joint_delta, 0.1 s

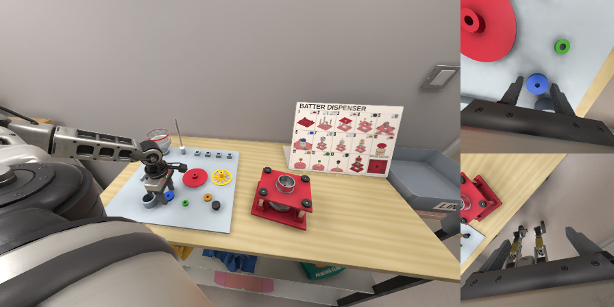R joints 117 48 -93 115 -66 98 -112, 365 -172 330, 0 0 -100, 0 -100 0, 110. L joints 77 102 -114 114 -104 56 -42, 237 471 26, 0 0 -100, -84 -54 0, 55. Torso joints 462. Base. Head 39 39. Camera 107 54 526, 60 49 -63, 63 -78 0

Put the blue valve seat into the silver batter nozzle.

L500500500500500500500476 B500500500
